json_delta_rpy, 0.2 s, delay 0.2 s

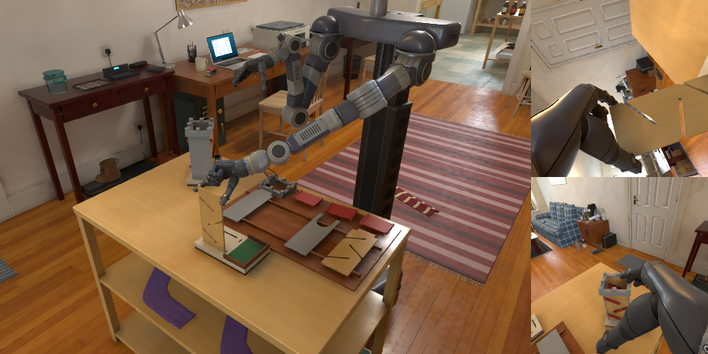R 438 -242 389, 58 36 -73, 64 -76 13, 96, tips 15 -12 123, 21 106 124, 4 106 125, -13 107 122, -28 104 102. L 827 101 217, 88 21 -43, -26 97 -4, 65, tips 15 9 124, 15 -98 126, 7 -45 62, -10 -43 56, -22 -42 51. Base. Camera 1285 977 839, -52 -69 -50, -80 60 0

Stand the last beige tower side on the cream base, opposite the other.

{"left": {"grip": 0.75, "middle": {"middle_x": 0.0, "middle_y": 0.5, "middle_z": 4.2}, "ring": {"ring_x": 0.1, "ring_y": 0.7, "ring_z": 4.0}, "little": {"little_x": -0.8, "little_y": -0.4, "little_z": 1.7}}}
